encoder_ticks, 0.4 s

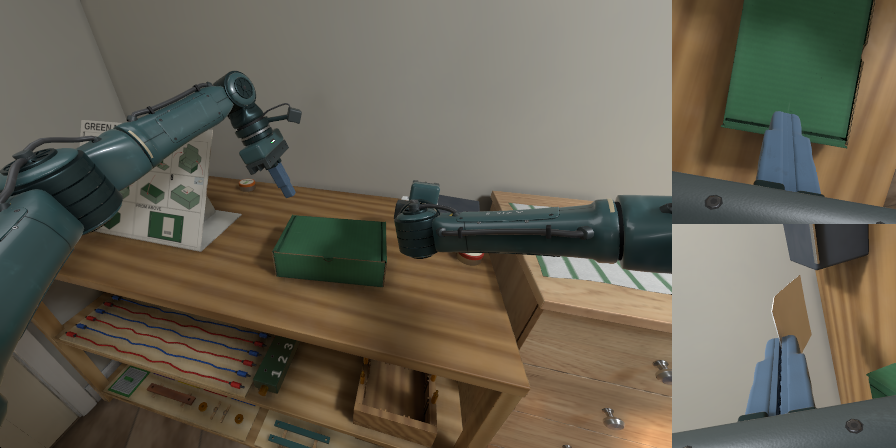R joints 102 10 -115 86 22 -70 19, 667 -21 154, 97 -6 -25, -25 3 -97, 0. L joints 97 36 -80 51 107 -94 112, 612 260 172, 7 -39 -92, -100 -9 -4, 0. Torso joints 263. Base. Head 15 33. Camera 116 23 432, 81 21 -54, 25 -97 0
3204,2166,739,3025,2301,1253,2262,0,3149,2458,1133,2623,3264,984,3325,0,263,0,0,2048,2216,2419

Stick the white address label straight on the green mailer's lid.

3194,2055,762,3027,2314,1204,2269,0,3103,2438,1142,2543,3269,999,3280,0,263,0,0,2048,2214,2419
